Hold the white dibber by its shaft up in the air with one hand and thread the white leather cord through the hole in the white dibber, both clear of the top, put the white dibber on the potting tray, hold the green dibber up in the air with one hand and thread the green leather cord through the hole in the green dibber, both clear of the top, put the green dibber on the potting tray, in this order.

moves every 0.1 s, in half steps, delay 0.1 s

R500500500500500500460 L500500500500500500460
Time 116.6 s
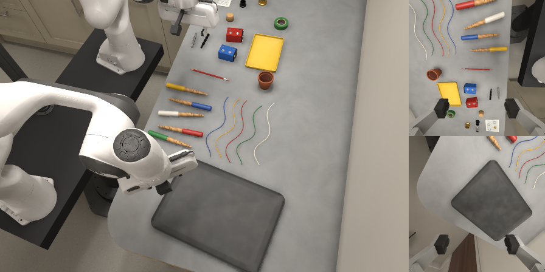C561 R459720333506599514593489535080e343633344 L476712462505599488408509538080e364639513

R501504513499494498460 L505502497499508498460
R501512532497486499460 L512504493497522495460
R502524560494476499500 L521508489496540490500
R503534583494466499460 L530510484495554484460
R504540604493462497500 L537514479495562482470
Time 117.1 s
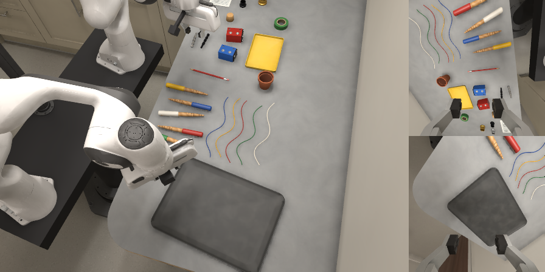C561 R459723343505599512587490548042e344634345 L480713460507599484420515558040e367637514

R505544613492460498500 L542516476495564482500
R505546620492460498500 L544516472494564480500
R506546622494460499500 L545516474495562477500
R504546623494460499500 L543514475497560476500
R505548620494460499500 L545514474498560475500
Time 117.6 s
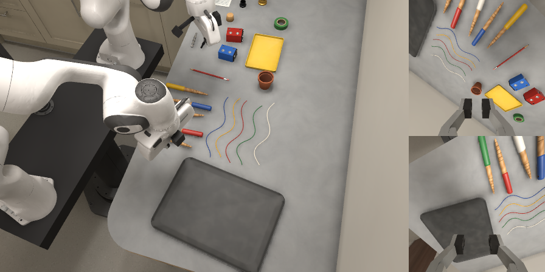C561 R460736375503600507562493578034e351635349 L491717454513596474473529592014e381634516

R505548620494460499500 L545516474499562472500
R505548620496460500500 L542514473499560472500
R505556617496460500500 L542516473501558471500
R507566612496460500500 L545514474501558468500
R503570595497466499500 L545516474501558468500
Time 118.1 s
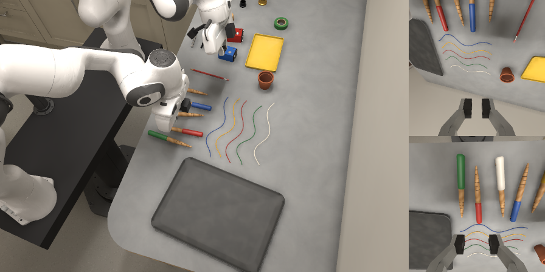C561 R461750408500600502527498596034e366642357 L504721446520592465537526589014e395632514

R502568574497474499500 L543514475503558467500
R503558550500484500500 L542514473505558466500
R502546534 L545514474504556465500
R502526518 L545516474505554464500
R502510506 L542516473507554462500
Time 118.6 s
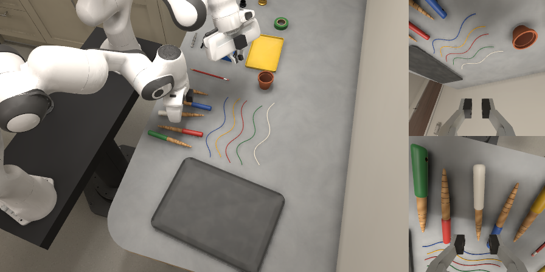C561 R461766424499600500510500599034e379653365 L516725439525586456584503554014e408633507

L543514475507554462500
L543514475506554461500
L543514475508552460500
R500500500 L542516473509552459500
L542516473510550456500
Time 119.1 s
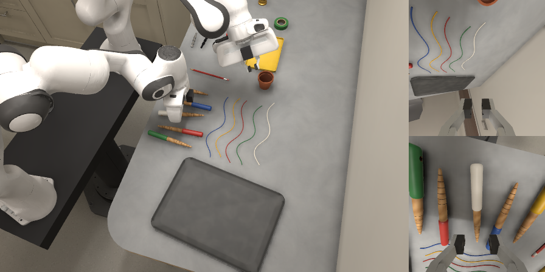C561 R462766424500600501511500599034e379653365 L528729432531579448594466504014e418637498

L544514477510548456500
L540512477510548456500
L535510480512548455500
L525508484510540460500
L519506488509530469500
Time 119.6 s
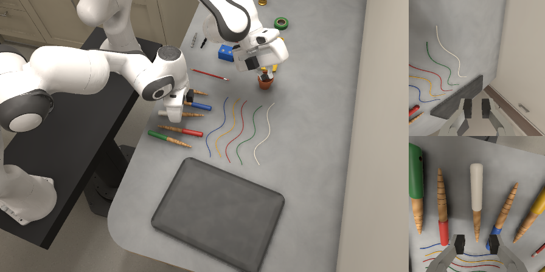C561 R462766424500600501511499599034e380653365 L539733426536571440563434460014e428642491

L512504493504518481500
hold
hold
hold
R500502500
R498512501
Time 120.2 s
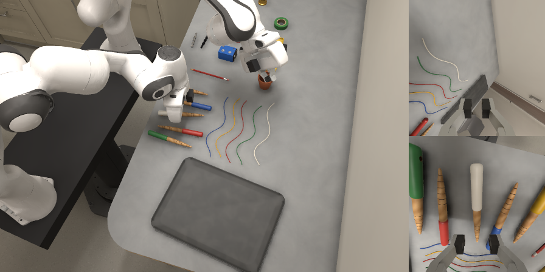C561 R462766424500600501511500599034e380653365 L541734425538569438550428451014e431643490

R497526499
R497538499497498499500
R500544500
R498544501
R499536498
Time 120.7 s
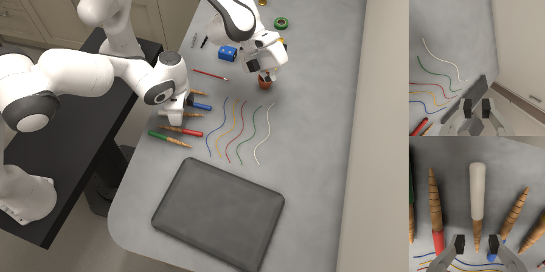C561 R461774425500600499510501600034e383657367 L541734425538569438550428451014e431643490

R500526500
R500520500
R500512500
R500506500
hold
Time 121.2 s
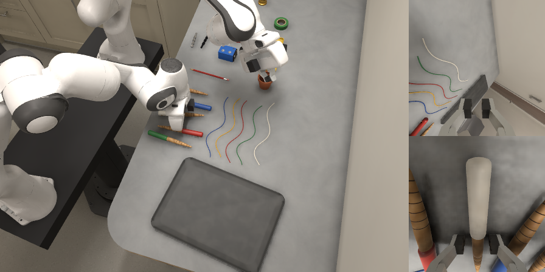C561 R461781424500600499510501599034e385660368 L541734425538569438550429451014e431643490

hold
R500500500500500500466
hold
hold
hold
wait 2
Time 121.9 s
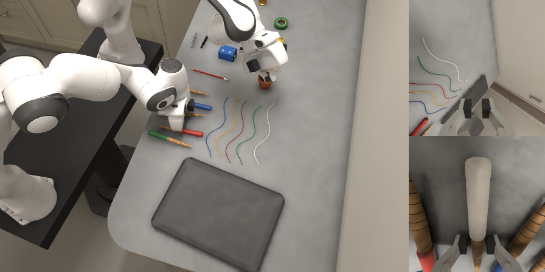C561 R461781424500600499510501600015e385660368 L541734425538569438550429451014e431643490

hold
hold
R500488500
R500474500
R500456500
R502446499503502501500 L499502498502502499500
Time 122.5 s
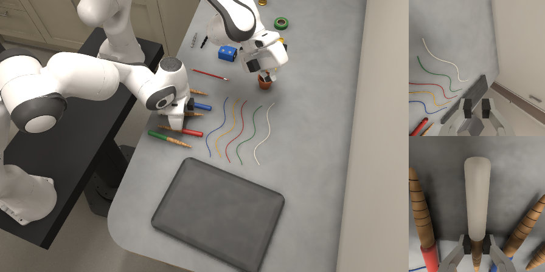C561 R461779424500600499510501600015e384659368 L541734425538569438550429451014e431643490

R503430493507512500500 L496506490506512491500
R506420484514526500500 L492510479510524482500
R512418471526542500500 L484516467515536472500
R517428459530552502500 L483520461519544467500
R515452464523540502500 L486518466515532474500
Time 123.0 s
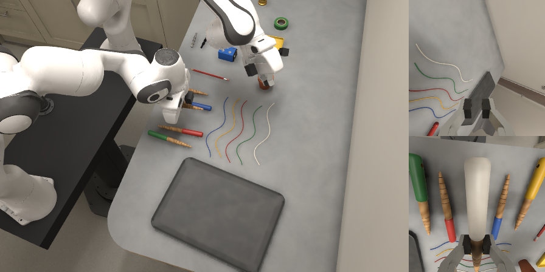C561 R462759421502599511529489595015e375649361 L539736421536569437531427438014e432644488

R511478479513520501500 L493510481508516486500
R506492487507510503500 L496506490505510492500
R506492484507510503500 L496508490503510493500e508502505
R505492485507512503500 L494506490503510493500e515504512
R505492485507512503500 L493516493506508494500e527506523
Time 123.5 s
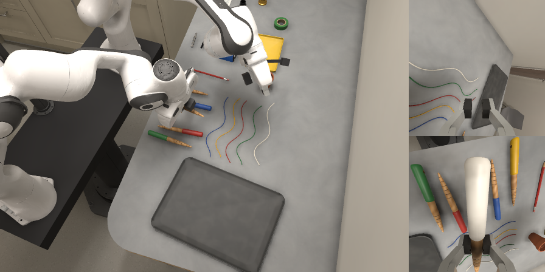C561 R465752414504597524550478584015e371645357 L537739415534569436506431428014e434646487

R506492487506510501500 L492518491506508494500e542512540
R508492486507510500500 L497504488503510493500e545512552
R506492487508510502500 L501490490502510492500e532510544
R506490484508510502500 L497496488502510492500e524510527
R511488472513520506500 L492512479505518485500e534520528
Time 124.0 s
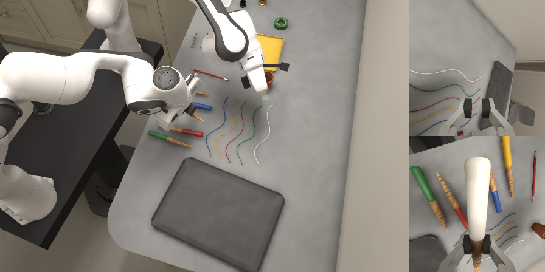C561 R467750411505595530559473576015e370644355 L536740412533570437495434425014e442648496

R521480444524538511500 L484524463512536471500e553536535
R532476420535550518500 L479532447518548460500e558544528
R534472415540554522500 L477534441517552459500e552548512
R532472416541552524500 L476540444517552459500e547548503
R534470415540548527500 L478548450515552457500
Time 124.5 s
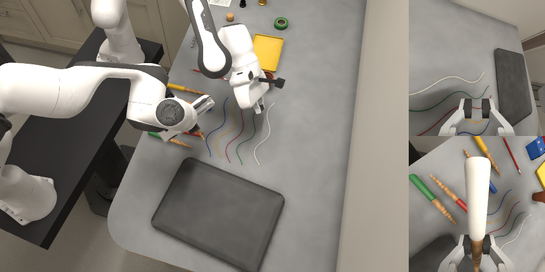C561 R473744395508586550585468541015e369643348 L531747401530570435452452426014e454657502

R534472412541546531500 L478556455515552457500
R534474415543544534500 L483560461514552455500
R534472415544540536500 L485560472513548461500
R534472412543538539500 L490558480510536470500
R530474417543534542500 L493548488504524481500
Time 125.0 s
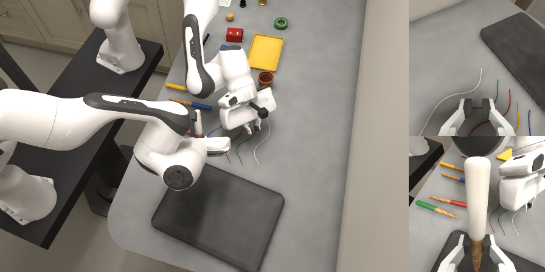C561 R483736372513565575599491491015e372645337 L527760390526570433411491456014e463669499

R526478429544532543500 L493536493502512492500
R521482447542526540500 L499524498
R514486458534518531500 L498510497
R510492475520512520500
R505498490
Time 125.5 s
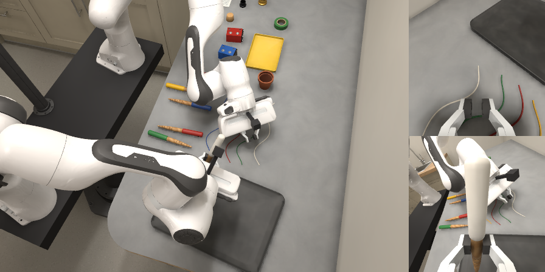C561 R490730355515540590588536469015e378652327 L526769388524569432406500466014e467676497

R501500497503500501500
hold
hold
hold
hold
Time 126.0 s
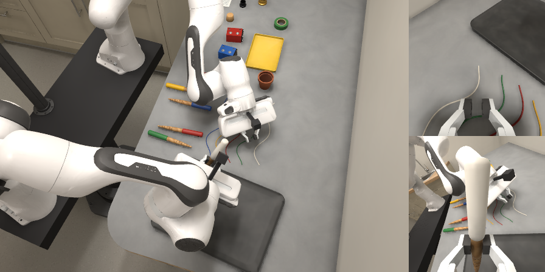C561 R490730353516537592586541469015e379653325 L526769388524569432406500466014e467676497

hold
R499500503
hold
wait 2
L502510492
R500500500500502500500 L505518482
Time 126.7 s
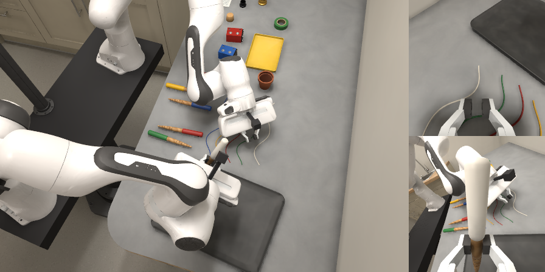C561 R490730354516537592586541469015e379653325 L526769388524569432406500466014e467676497

L507528474500502500500
R500500500 L510530475e514542484
L506532480500502500500e514540489
L504528488
L498518489
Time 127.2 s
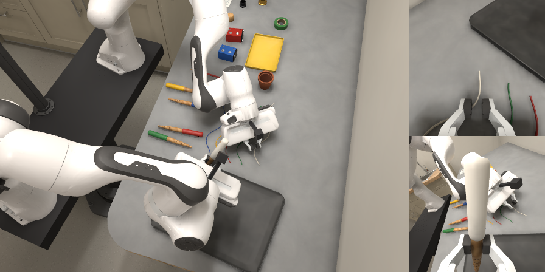C561 R491730354516537591586541468015e379653326 L528776382524570432406500467014e470684493

L501516497
L501512502
L501508502
L500504500
L500502500
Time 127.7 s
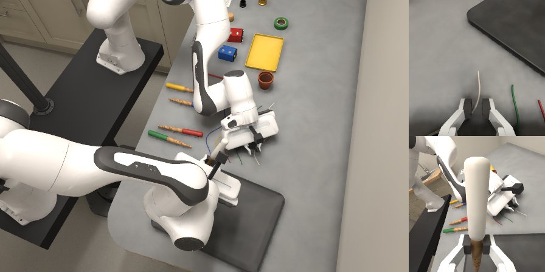C561 R490730354516537591586541468015e379653326 L528780381523569432405500468014e471688492

L500504500500502500500e506512506
Le506512506
L501504502500500500500
L500504500
hold
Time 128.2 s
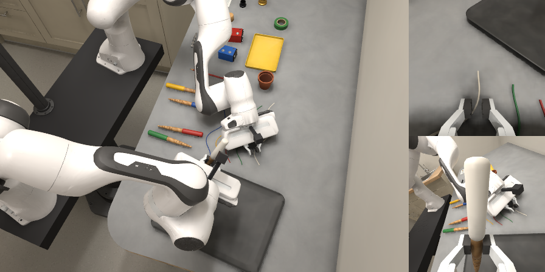C561 R490730354516537591586541468015e379653326 L528780381523569431405500468014e471689492

hold
hold
L500504500500500500492
hold
hold
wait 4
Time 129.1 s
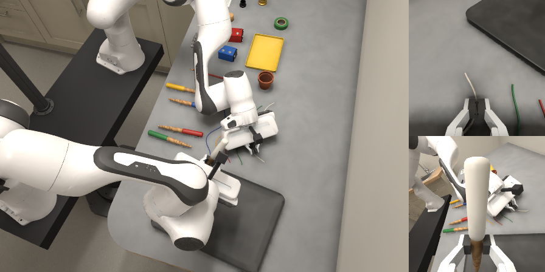C561 R490730354516537591586541468015e379653326 L528780381523569431405500468002e471689492

hold
L503498501
L501486502
L499468503
L498452501
L499438503500498500500
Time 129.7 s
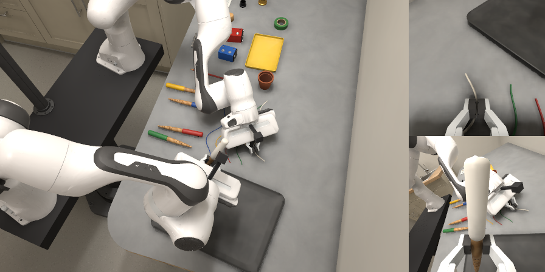C561 R490730354516537592586541468015e379653326 L528777381523569431405500468002e471687493

L499424506503492501500
L498410508504486502500
L494398506505480504500
L492392510506476506500
L481388507507476503500
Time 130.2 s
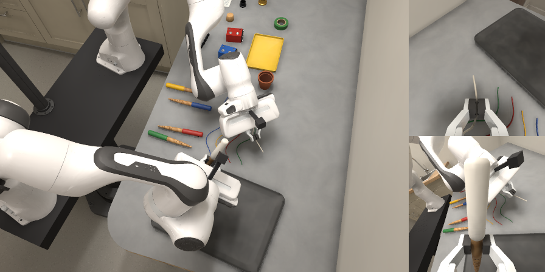C561 R491730354516537591586541468015e379653325 L527755383529570435409499458002e462669494

L470392509507476503500
L458396508504474502500
L444404509504474502500
L431414511506476501500
L420424508506474501500
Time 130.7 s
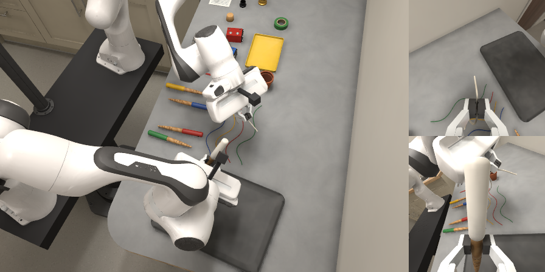C561 R490730354516537592586541468015e379653325 L518726386541574446422498437002e437646493

L410432500503474501500
L408442482503474501500
L413452460504474500500
L428464439504476500500
L448478429502476499500
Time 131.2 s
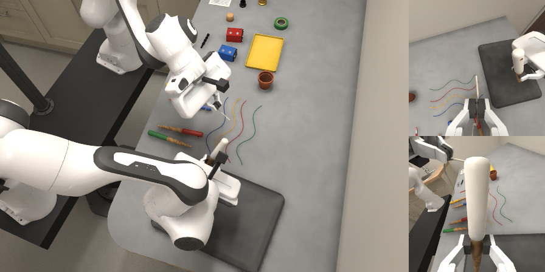C561 R490730354516537591586541468015e379653326 L495709382553575460441499419002e413636494

L469492432499476498500
L478498438499476498500
L483496451501478497500
L489498464501484497500
L495500477499490498500
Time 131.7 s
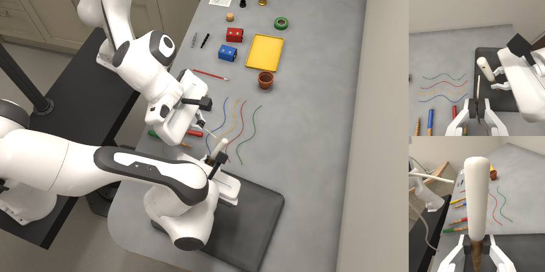C561 R490730354516537591586541468015e379653326 L486705365562574474462500408002e417639486

hold
hold
L501500502499502498500
L500502500
hold
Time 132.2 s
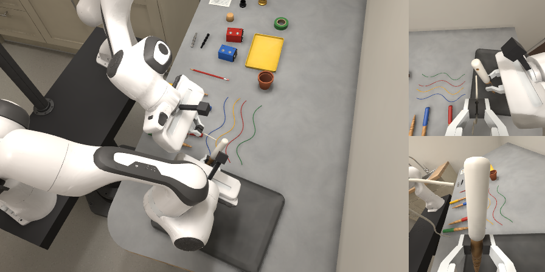C561 R490730353516537591586541468015e379653326 L485705362564573477466500406002e418641483

hold
hold
hold
hold
hold
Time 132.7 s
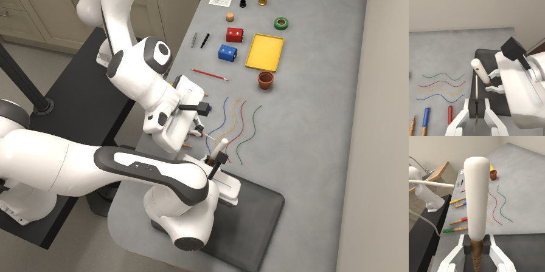C561 R490730354516537591586541468015e379653326 L485705362564573476465500406002e418641483

hold
hold
hold
hold
hold
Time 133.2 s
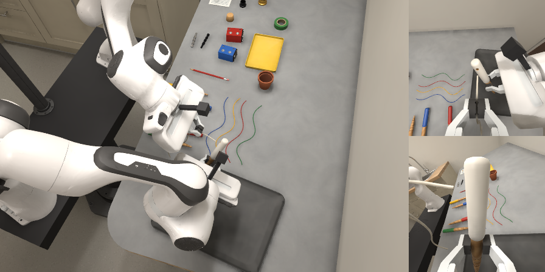C561 R490730354516537591586541468015e379653326 L485705362564573476465500406002e418641483

hold
hold
hold
hold
hold
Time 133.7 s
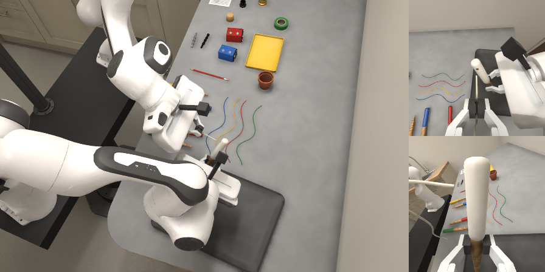C561 R490730354516537591586541468015e379653326 L485705362564573476465500406002e418641483

hold
hold
hold
hold
hold
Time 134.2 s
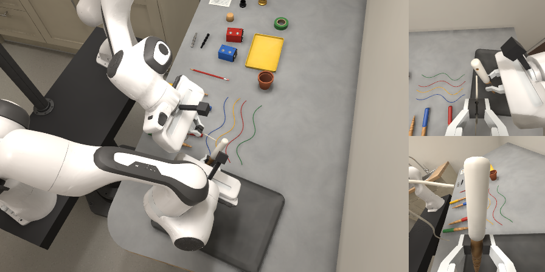C561 R490730354516537591586541468015e379653326 L485705362564573476465500406002e418641483

hold
hold
hold
hold
hold
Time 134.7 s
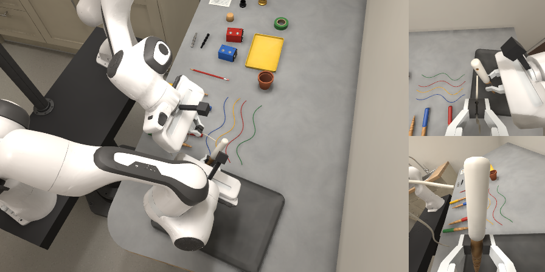C561 R490730354516537591586541468015e379653326 L485705362564573476465500406002e418641483

hold
hold
hold
hold
hold
